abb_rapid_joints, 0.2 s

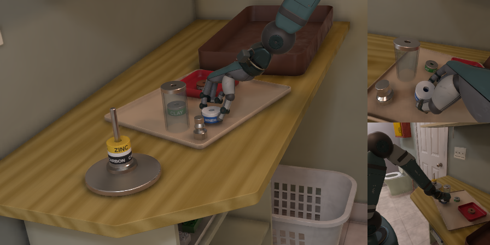R joints 7 16 131 -13 42, 568 -32 26, 31 37 -88, 77 -64 0, 25, tips 15 18 124, 16 73 125, 7 43 70. Torso joints 530. Base. Camera 374 1159 565, 20 -89 -42, -98 -17 -10
MoveAbsJ [7.4,15.8,131.4,-12.7,42.1], vmax, fine, tool0;
g_MoveTo 24.5;
Set_thumb [15.4,18.5,124.1];
Set_index [15.8,72.8,125.3];
Set_middle [6.7,43.1,70.4];
Set_torso [529.8];
Set_base [0.0,0.0,0.0];

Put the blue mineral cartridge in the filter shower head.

MoveAbsJ [7.1,11.3,130.4,-7.2,42.3], vmax, fine, tool0;
g_MoveTo 9.5;
Set_thumb [16.3,34.9,121.2];
Set_index [17.2,57.3,121.3];
Set_middle [6.7,43.1,68.1];
Set_base [-0.1,0.0,0.0];
